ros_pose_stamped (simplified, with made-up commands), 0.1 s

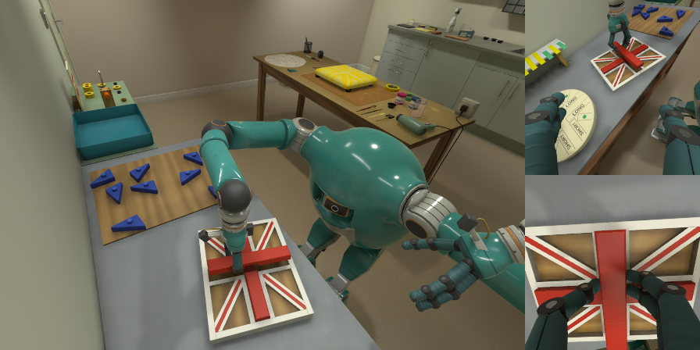R 527 -11 74, 2 0 -100, -37 -93 -1, 30, tips 0 -23 145, 12 24 146, -12 24 146. L 312 308 251, 51 -53 -68, -82 -54 -20, 126, tips 0 75 145, 12 -74 147, -12 -74 147. Base. Camera 746 347 709, -50 -60 -63, -80 60 5
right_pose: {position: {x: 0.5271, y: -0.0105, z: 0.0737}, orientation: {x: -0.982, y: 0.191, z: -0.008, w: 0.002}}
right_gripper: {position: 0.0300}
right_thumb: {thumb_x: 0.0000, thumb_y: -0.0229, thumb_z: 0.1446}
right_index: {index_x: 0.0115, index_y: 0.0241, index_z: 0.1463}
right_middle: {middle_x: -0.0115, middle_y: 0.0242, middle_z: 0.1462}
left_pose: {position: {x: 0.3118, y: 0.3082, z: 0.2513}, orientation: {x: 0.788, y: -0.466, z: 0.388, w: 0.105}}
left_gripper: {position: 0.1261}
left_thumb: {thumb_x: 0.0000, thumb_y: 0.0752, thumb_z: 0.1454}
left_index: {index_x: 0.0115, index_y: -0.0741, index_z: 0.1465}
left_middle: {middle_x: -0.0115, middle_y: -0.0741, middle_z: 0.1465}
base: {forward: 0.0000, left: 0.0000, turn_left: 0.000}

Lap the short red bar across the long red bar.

right_pose: {position: {x: 0.5277, y: -0.0099, z: 0.0707}, orientation: {x: -0.982, y: 0.191, z: -0.002, w: 0.001}}
right_gripper: {position: 0.0153}
right_thumb: {thumb_x: 0.0000, thumb_y: 0.0099, thumb_z: 0.1278}
right_index: {index_x: 0.0115, index_y: -0.0034, index_z: 0.1358}
right_middle: {middle_x: -0.0115, middle_y: -0.0021, middle_z: 0.1357}
left_pose: {position: {x: 0.3118, y: 0.3082, z: 0.2512}, orientation: {x: 0.788, y: -0.466, z: 0.388, w: 0.105}}
base: {forward: 0.0000, left: -0.0001, turn_left: 0.000}
